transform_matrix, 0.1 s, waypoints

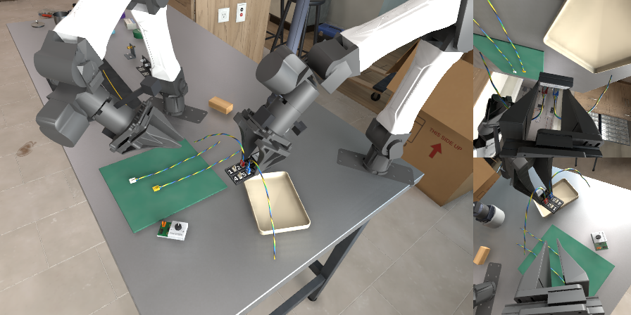R 336 -139 144, -24 70 -68, 97 22 -11, 17. L 286 10 95, 47 -43 -77, 60 80 -8, 44. Camera 736 92 533, -71 -19 -68, -33 94 9
right matrix: -0.070 0.969 -0.239 0.336 0.681 0.221 0.698 -0.139 0.729 -0.114 -0.675 0.144; gripper: 0.017
left matrix: -0.649 0.600 0.467 0.286 0.424 0.795 -0.434 0.010 -0.632 -0.084 -0.771 0.095; gripper: 0.044

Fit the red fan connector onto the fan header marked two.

right matrix: -0.072 0.966 -0.247 0.349 0.679 0.229 0.698 -0.150 0.731 -0.117 -0.673 0.132
left matrix: -0.733 0.300 0.611 0.284 0.204 0.953 -0.223 0.029 -0.649 -0.039 -0.760 0.084; gripper: 0.034
